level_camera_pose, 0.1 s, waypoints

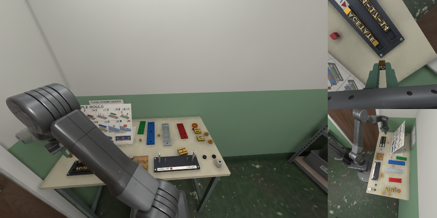R -546 591 409, 0 100 0, -51 0 -86, 12. Base. Camera 678, 0 56 83, 100 0 0
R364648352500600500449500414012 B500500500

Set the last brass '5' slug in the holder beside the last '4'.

R369649344500600500480500402000
